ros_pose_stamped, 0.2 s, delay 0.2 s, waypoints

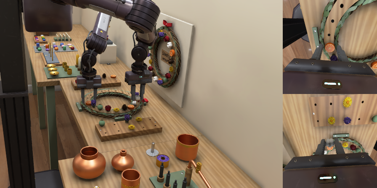R 397 -182 118, 1 0 -100, -100 -6 -1, 30. L 217 -17 47, 0 -1 -100, 99 -12 0, 44. Base. Camera -73 -1307 664, 37 84 -40, 93 -37 7
right_pose: {position: {x: 0.3970, y: -0.1816, z: 0.1179}, orientation: {x: -0.728, y: 0.686, z: -0.002, w: 0.003}}
right_gripper: {position: 0.0296}
left_pose: {position: {x: 0.2166, y: -0.0167, z: 0.0473}, orientation: {x: 0.748, y: 0.664, z: -0.003, w: 0.003}}
left_gripper: {position: 0.0441}
base: {forward: 0.0000, left: 0.0000, turn_left: 0.000}

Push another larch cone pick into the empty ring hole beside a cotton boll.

right_pose: {position: {x: 0.3319, y: -0.1086, z: 0.1175}, orientation: {x: -0.721, y: 0.692, z: 0.000, w: 0.004}}
right_gripper: {position: 0.0005}
left_pose: {position: {x: 0.2349, y: 0.0388, z: 0.0850}, orientation: {x: 0.748, y: 0.663, z: -0.006, w: 0.006}}
left_gripper: {position: 0.0381}
base: {forward: -0.0001, left: 0.0000, turn_left: 0.000}
